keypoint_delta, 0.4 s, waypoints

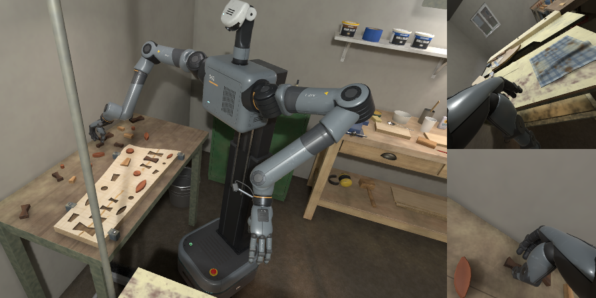R -586 840 1292, 0 100 0, -92 0 40, 25, tips 17 26 123, 25 67 124, 6 67 124, -13 40 67. L 174 740 595, 0 100 0, -4 0 100, 96, tips 17 13 122, 29 -106 123, 6 -107 125, -18 -107 121. Base. Camera 1725, 6 54 84, 99 -11 0

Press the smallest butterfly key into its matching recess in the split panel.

R500500499495500501503500498t500500500i500500500r500500500 L500500500 B500500500
